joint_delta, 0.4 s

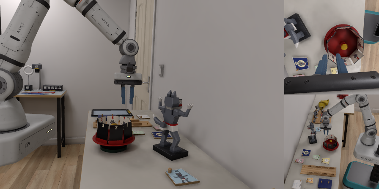R joints -19 17 114 0 49 94, 494 150 208, 1 0 -100, -97 -26 -1, 22. Torso joints 505. Camera 579 -691 351, -3 99 -13, 100 3 5

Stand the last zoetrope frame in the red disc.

R503478505500520497500
